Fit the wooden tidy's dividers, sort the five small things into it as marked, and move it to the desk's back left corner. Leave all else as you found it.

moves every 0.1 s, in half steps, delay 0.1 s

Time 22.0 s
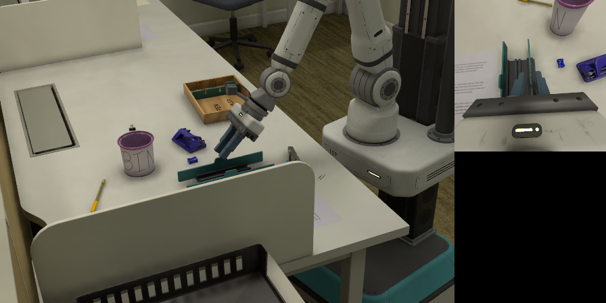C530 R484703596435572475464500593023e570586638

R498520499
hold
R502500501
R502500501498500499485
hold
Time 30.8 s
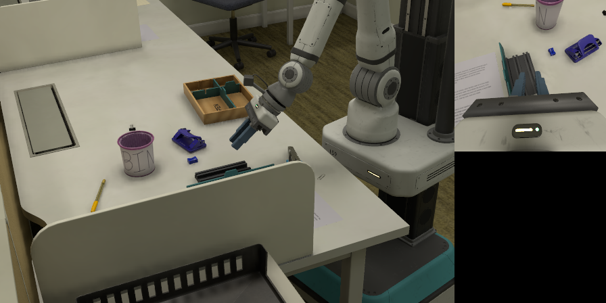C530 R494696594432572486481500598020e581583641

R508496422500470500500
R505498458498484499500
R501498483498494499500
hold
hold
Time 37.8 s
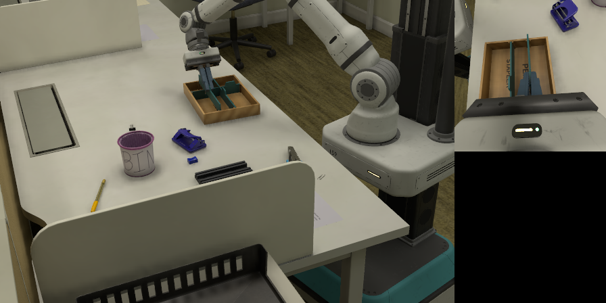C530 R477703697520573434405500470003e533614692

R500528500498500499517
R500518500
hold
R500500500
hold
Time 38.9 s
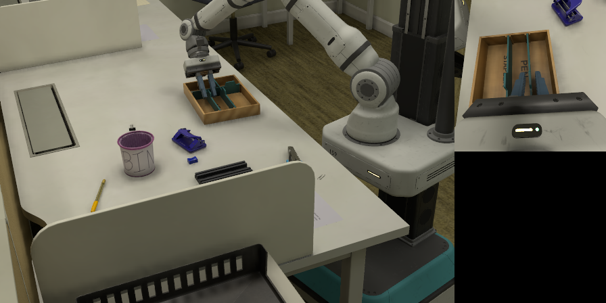C530 R476708697521572433404500470020e531617694

R491448496502502501510
R459442478510504502500
R425454462518504504500
R396466448522506504500
R387472444523508507500
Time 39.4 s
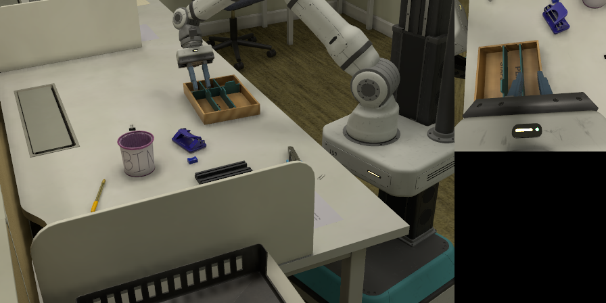C530 R469698694518576438404500472030e531614689

R383478438520510509500
R386480432519512511500
R390484423517514510500
R396486415515516510500
R403492407511516510500
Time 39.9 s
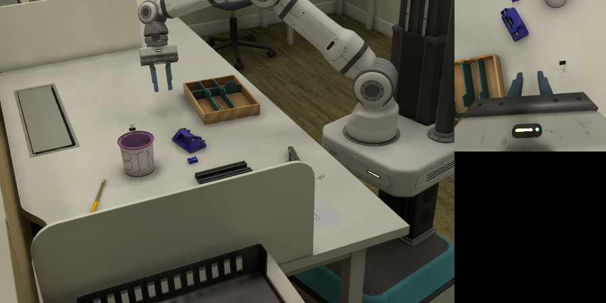C530 R440692677508587451402498481030e521619677

R410494401509516509500
R415498395506516510500
R420500389505516509500
R428500386503516508500
R434502382501518507500
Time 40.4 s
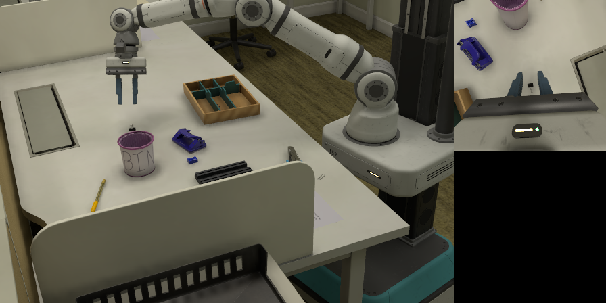C530 R417691651496591458400492494030e511628663

R442500379500518509500
R448500376498516510500
R459500372497514507500
R469506370496516505500
R484514371494518499500
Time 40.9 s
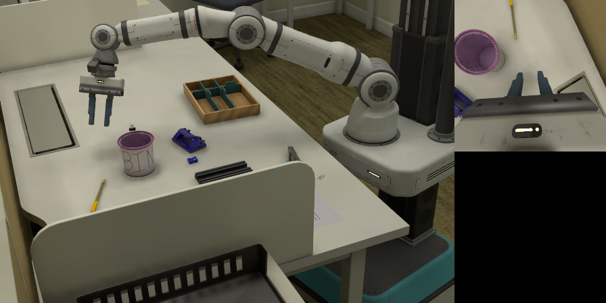C530 R404691623485590460401487507030e505638648

R501522372494518495500
R523536382494518488500
R541546395496516485500
R545544420499514484500
R535534441500510487500
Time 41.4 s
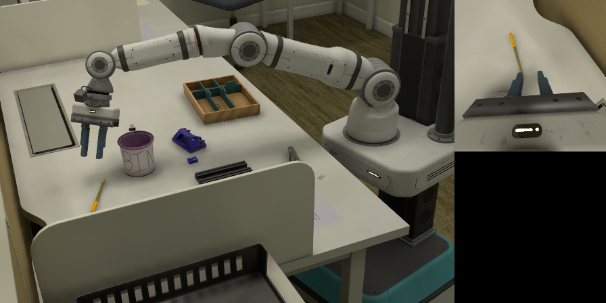C530 R405698589484590459403494524030e505642633

R519518469499506493500
R507506490499502497500
hold
hold
R495520482500496500500
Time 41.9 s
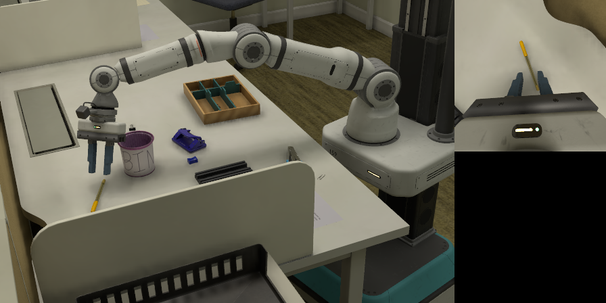C530 R410703581488590459404500529030e507641628

R493538463500492500500
R491552458500492500500
R494548471
R496536485500498500500
R498528495
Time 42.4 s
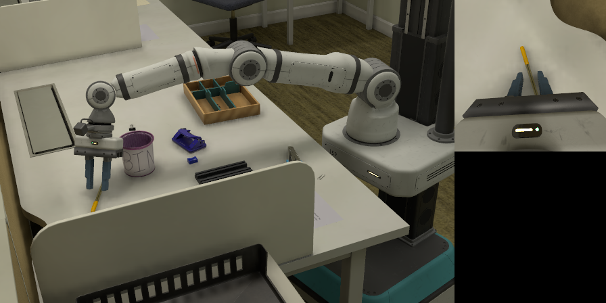C530 R408712574490591459403500525030e503652625

R500514500
hold
hold
R500500500500500500470
hold
hold
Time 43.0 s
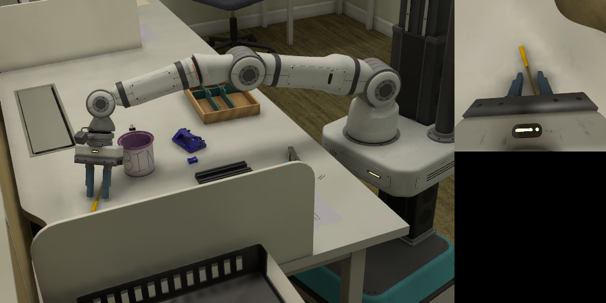C530 R408716573490591459403500524030e503655624

hold
hold
hold
hold
hold
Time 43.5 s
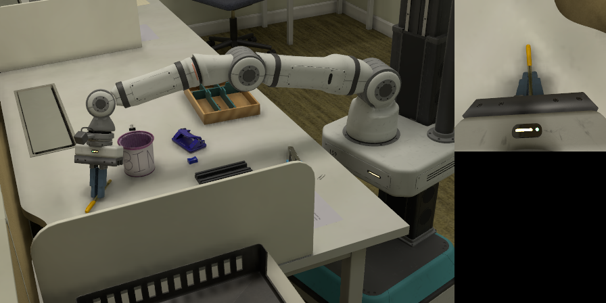C530 R408716573490591459403500524007e503655624

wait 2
R500472500
R501444503497500501500
R506412510488508501500
R512396517478516500500
R517378524467524504500
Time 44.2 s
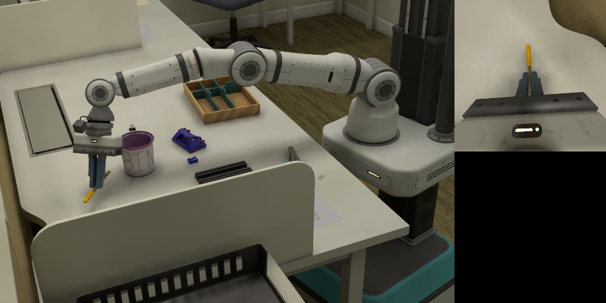C530 R408706574489589456403501526007e504649625

R520376532462532506500
R529388547462540506500
R534410563464546505500
R546442580471550501500
R555466593475552497500
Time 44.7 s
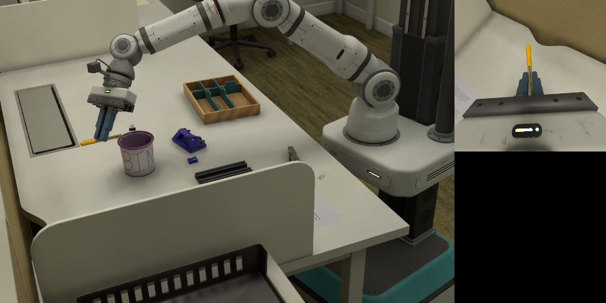C530 R414678584468571437415509552007e522615638

R560488602480554495500
R560498606485556495500
R561502609489558495500
R563502610492558494500
R565502611494558495500
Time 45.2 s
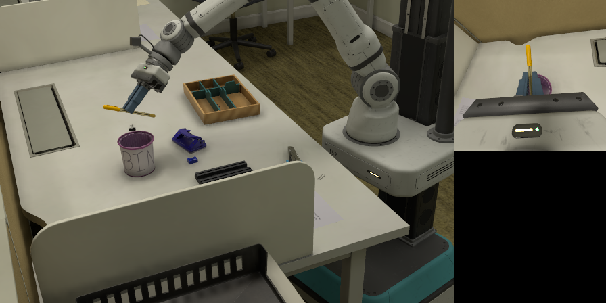C530 R429673610440561448450522584007e546594648

R564502612495560496500
R564502612497560496500
R566504613500558496500
R567504614501558494500
R566504613501560494500
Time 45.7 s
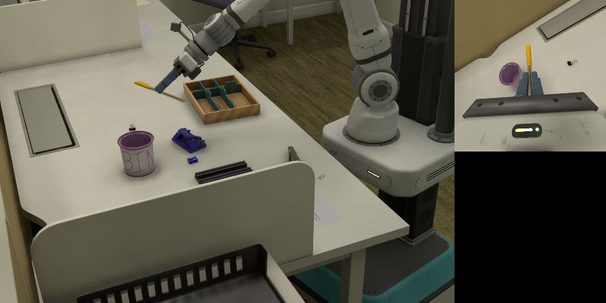C530 R445673639424562482499527596007e568585652

R562504607500558491500
R561504600500554491500
R562504598499552488500
R565506602497554488500
R563516596495556482500
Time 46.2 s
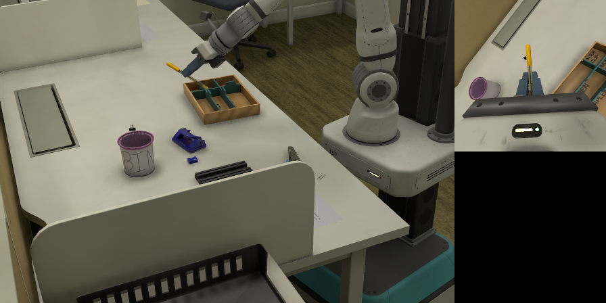C530 R463674666429568518547526584007e582582653

R558528587492556479500
R551548573491552472500
R545568564491548467500
R538580551490544464500
R532584540488542465500
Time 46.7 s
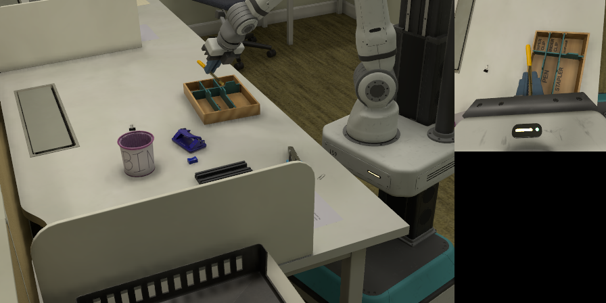C530 R478683687459582540584516552007e578583655

R525574527489532472500
R515560516493518483500
R508538506497508492500
hold
hold
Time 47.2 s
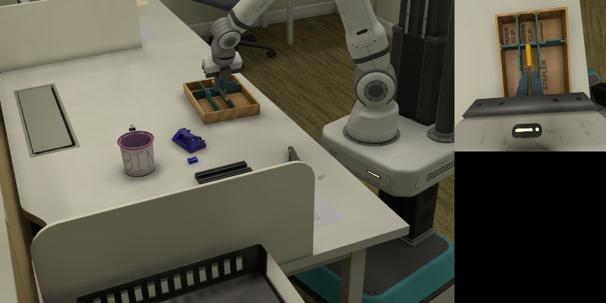C530 R484701694487591540596501529007e562587658

hold
hold
hold
R499516502
R499530502
R499540502
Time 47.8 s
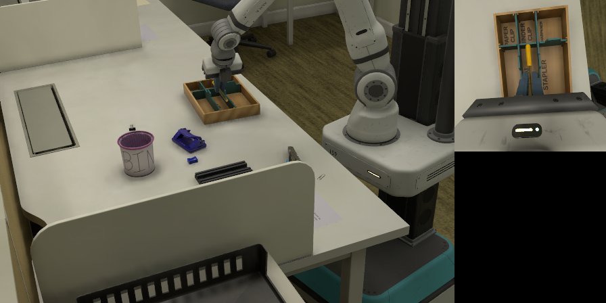C530 R484702694487591540596501529007e561587658

R500540500
R500536500
R500530500
R500522500
R500518500500498500510
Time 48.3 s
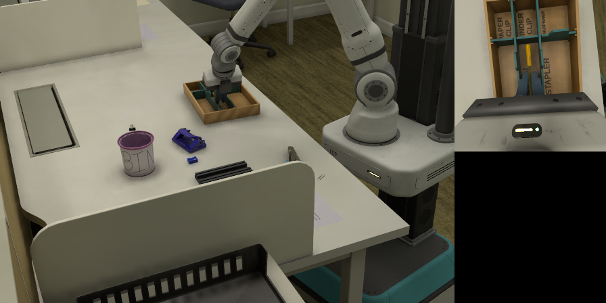C530 R484711694487591540596501529007e554590659

R500510500500498500506
R500504500
R500500500
hold
hold
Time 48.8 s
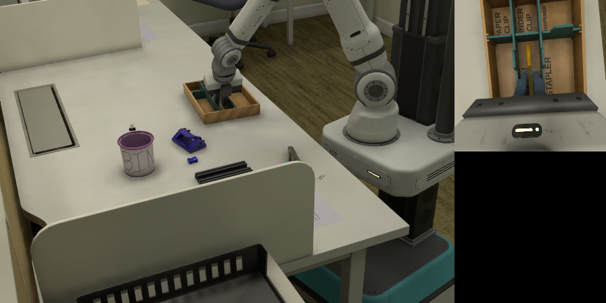C530 R484714694487591540595501530013e553591660

R500474500
R498450499
R485434490500502500500
R464440483500504500523
R431464467500504500500
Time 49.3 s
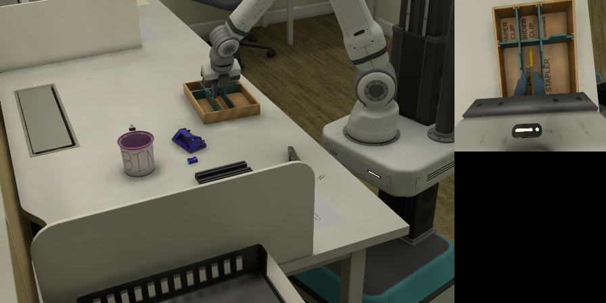C530 R482704693487591540596501529013e558589659

R407488453500506500500
R392504444501508498500
R390506443500508500500
R389506445499508502500
R389506445499506502500
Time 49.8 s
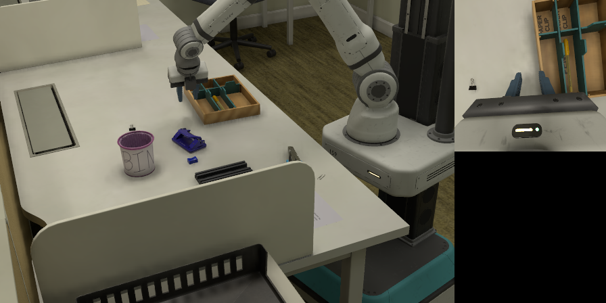C530 R457701680490591541597500523036e543596654

R390506443500506500500
R391506446500506500500
R394506447500508500500
R400504450501506503500
R416502458501506503500
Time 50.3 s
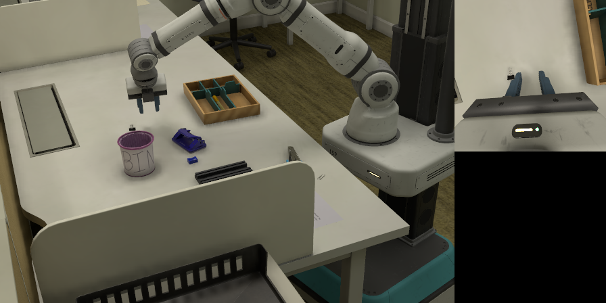C530 R429703666493591541599499517036e522613648

R438502468
R466500484499502502500
hold
R499498502
hold
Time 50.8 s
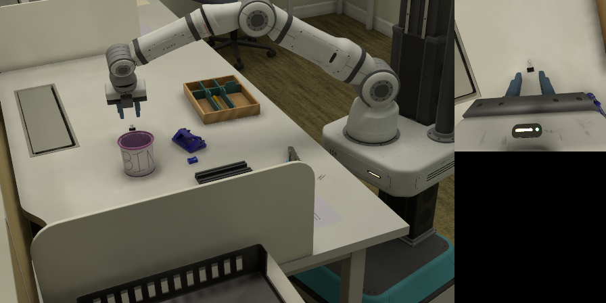C530 R418703661493591542599501515036e512626644

hold
hold
R497518516500494500500
R493540532500488500500
R494552535500488500500
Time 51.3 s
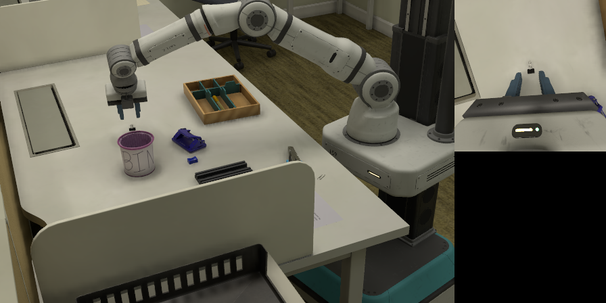C530 R418706663492591541598501517036e512626645

R496546522500490500500
R498536510
R500526504
hold
R500504500
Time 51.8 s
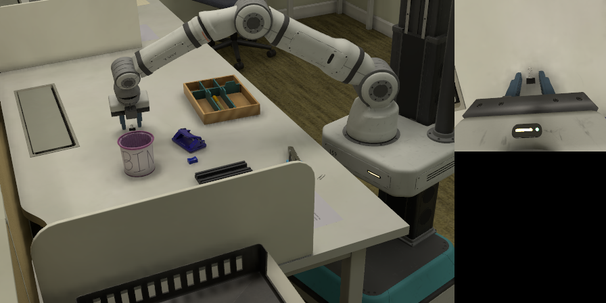C530 R417716667490591541597500523036e510629648

hold
R500500500500500500464
hold
hold
hold
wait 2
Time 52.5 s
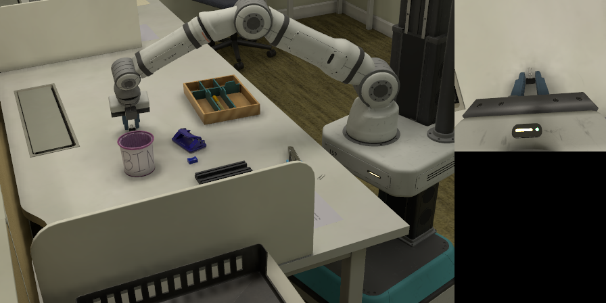C530 R417716667490591541597501523020e510629648

hold
hold
R500474500
R503452504502498501500
R512444517509488504500
R525458532519476507500
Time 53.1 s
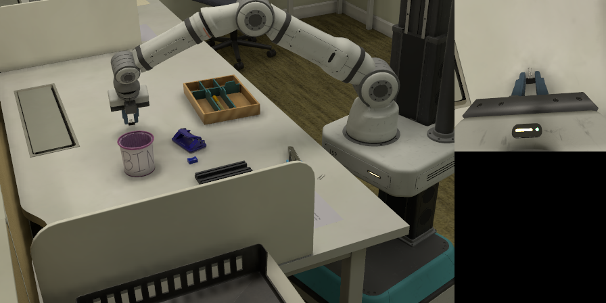C530 R417710668489590542597501524019e511627648

R538472547525464508500
R545480555527456508500
R549486559525450508500
R550486557523448507500
R553488556517446506500
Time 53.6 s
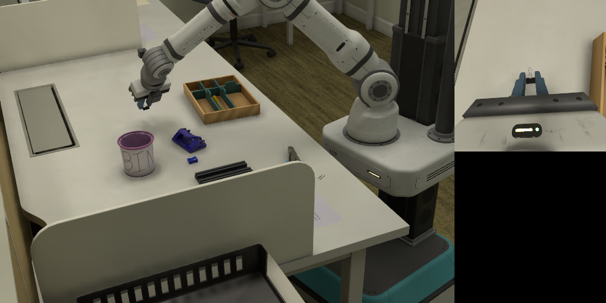C530 R426704679468580552585499553019e525610650

R555490557512446503500
R561490558506444501500
R563490559503444499500
R565490558499446497500
R564490557495448496500
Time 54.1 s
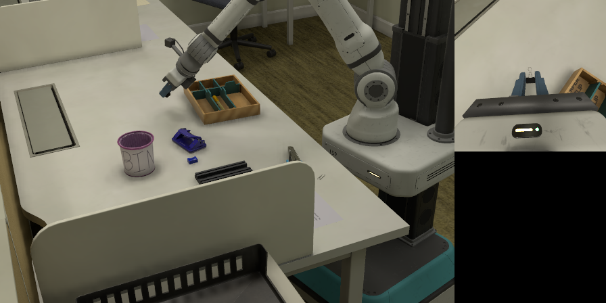C530 R443701695442574534546495589019e543596661

R561492553495452493500
R558494550495458491500
R558496545495460487500
R564496551495456482500
R572496559498452477500
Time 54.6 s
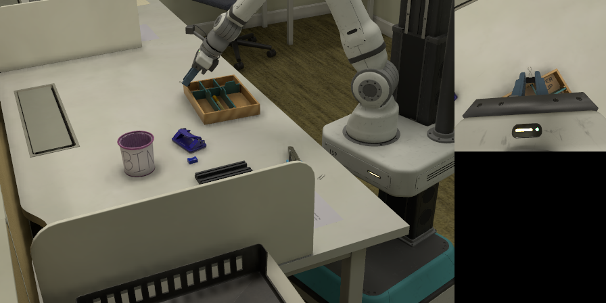C530 R457699707438578509511497599019e556591671

R572496559499454473500
R566498552500458471500
R547510536502470477500
R527520522501482485500
R510516507
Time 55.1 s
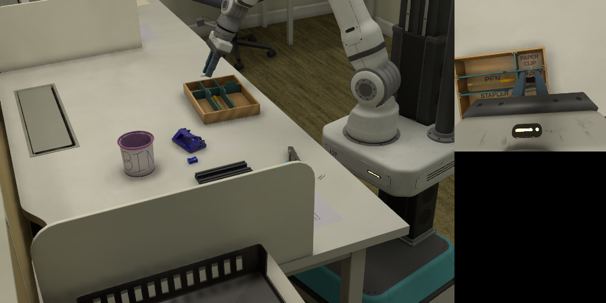C530 R474699721458590488472500596019e559592680

hold
hold
hold
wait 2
R498516499
R498532499
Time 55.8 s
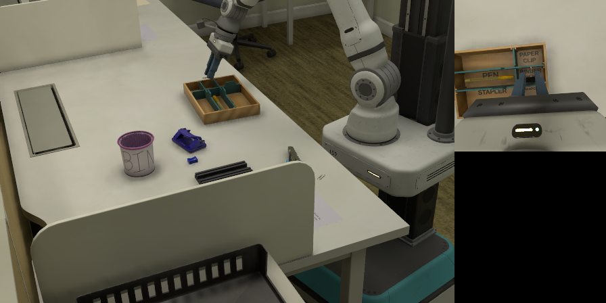C530 R475701721459590487471500596019e558593682

R498540499502500501500
R500538500
R500534500
R502532501
R500524500
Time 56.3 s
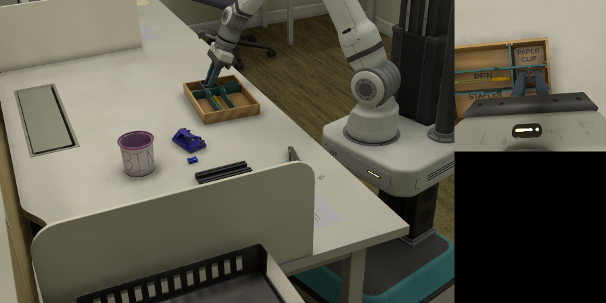C530 R475709721459590488471499596019e554596685

R500518500500500500510
R500510500500500500504
R500504500
hold
hold
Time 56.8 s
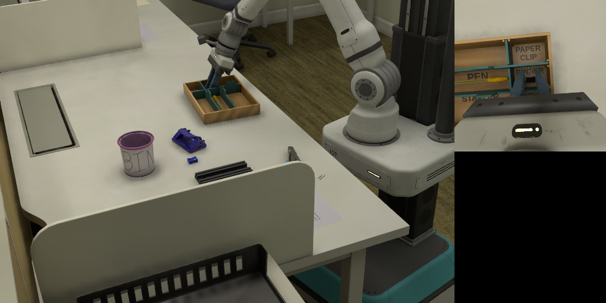C530 R475714721459590488471500596023e552597686

hold
R500472500
R500444500
R498418495502506505500
R496416480504514511518
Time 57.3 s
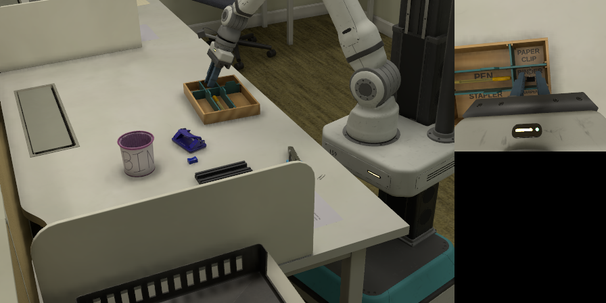C530 R475706721459590488471499596023e555595684

R492436447501526516500
R488462414499536521500
R486486389498542523500
R488492377499542521500
R490496373499540517500
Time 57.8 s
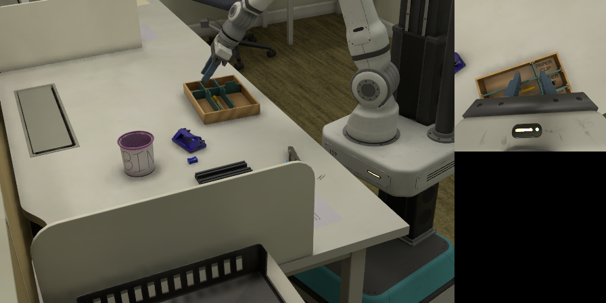C530 R472695702443582503499496600041e567587669

R490498373499538517500
R490496373499534515500
R491496374500532513500
R491496374501530512500
R491498374501530512500
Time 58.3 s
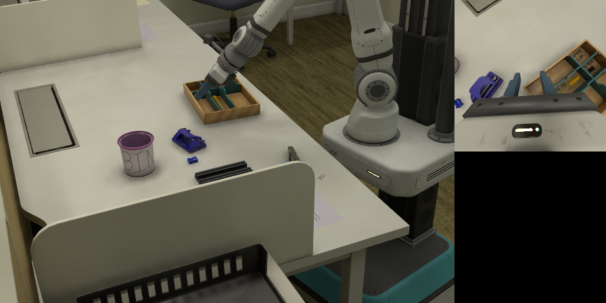C530 R469694670436574522531498595041e572584655

R490498373502532510500
R490496373502534510500
R491498374502538510500
R493498375502542510500
R494500378502546510500
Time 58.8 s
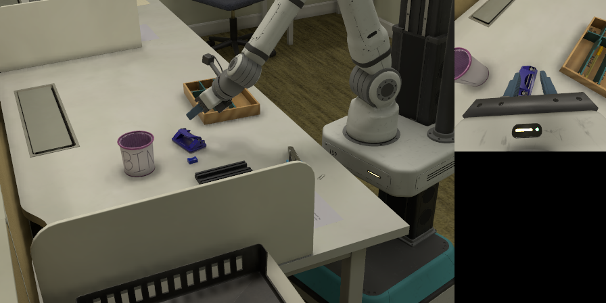C530 R467693637440568543559501581041e564587640

R497504381500550509500
R499516395499552506500
R501528414499550502500
R503540446502544496500
R506544474504534495500
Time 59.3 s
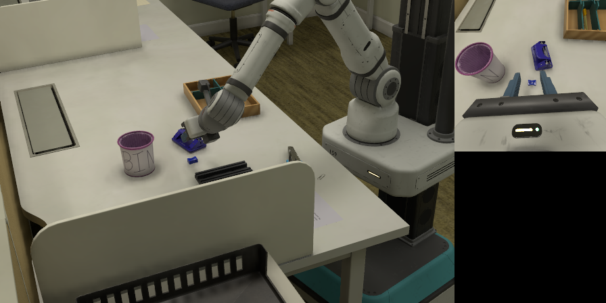C530 R467697610462565566588504548041e549600618

R503530493504518495500
R500512500501506498500
hold
hold
hold
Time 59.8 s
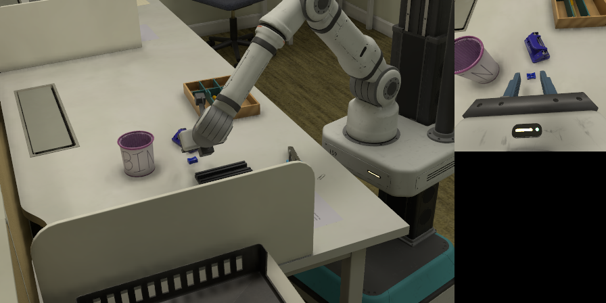C530 R467703608472565571593501537041e542607611

hold
hold
R499498502
hold
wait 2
R495520515500496500500
